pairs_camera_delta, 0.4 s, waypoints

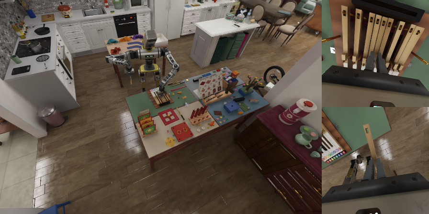R -375 -363 1665, -3 60 80, -98 12 -13, 8. L 7 -142 1797, -2 61 80, -91 32 -27, 9. Base. Camera 1407, 3 -60 -80

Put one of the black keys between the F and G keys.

R: position x=+0 y=+0 z=+0 rotation rx=+0.0 ry=+0.0 rz=-0.1 grip=-8 | L: position x=+0 y=+0 z=+0 rotation rx=-0.1 ry=+0.0 rz=+0.0 grip=+15 | base forward=+0 left=+0 turn_left=+0.0
